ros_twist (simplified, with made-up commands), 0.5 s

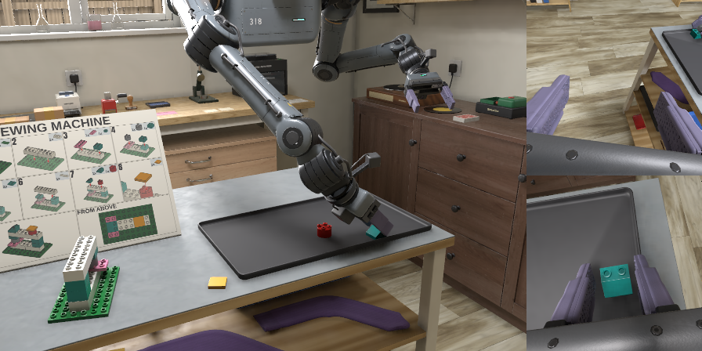R 591 -23 35, -5 71 -70, 100 7 0, 44. L 295 395 202, 82 -27 -51, -34 -94 -5, 94. Base. Camera 1356 -631 471, -86 39 -32, 42 91 -3

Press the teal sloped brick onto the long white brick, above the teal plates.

right_twist: {linear: {x: 0.000, y: -0.002, z: 0.000}, angular: {x: 0.00, y: 0.00, z: 0.00}}
right_gripper: {position: 0.005}
left_twist: {linear: {x: 0.000, y: 0.000, z: 0.000}, angular: {x: 0.00, y: 0.00, z: 0.00}}
left_gripper: {position: 0.094}
cmd_vel: {linear: {x: 0.000, y: 0.000}, angular: {z: 0.000}}
